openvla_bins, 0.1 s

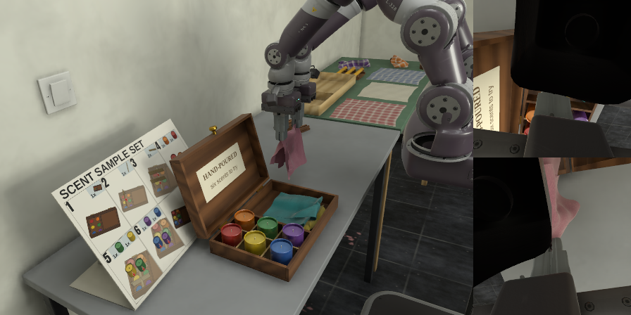R 182 -105 1172, 4 90 43, -86 -19 48, 3. L 124 -63 1079, 6 89 46, 85 19 -48, 2. Base. Camera 650, -6 -89 -45

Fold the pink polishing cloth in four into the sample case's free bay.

128 128 127 128 128 128 4 128 129 127 128 128 128 0 128 148 128
